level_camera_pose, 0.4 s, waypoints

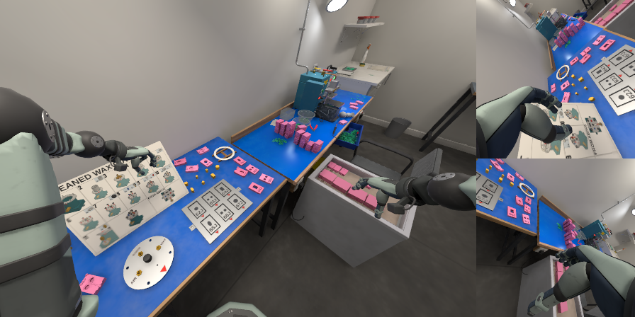R 395 426 275, 1 100 -1, -8 1 100, 81, tips 13 -10 103, 18 89 104, 3 90 105, -11 90 102. L -337 425 412, 0 100 1, -42 1 -91, 32, tips 12 -17 104, 20 -62 105, 5 -61 105, -9 -34 56. Base. Camera 1502, 0 67 74, 100 0 0
R599607319501600499492501600081t500500500i500500500m500500500r500500500 L416606353500600501458501409032t500500500i500500500m500500500r500500500 B500500500

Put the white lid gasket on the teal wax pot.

L416606353500600501458500409032 B563432461
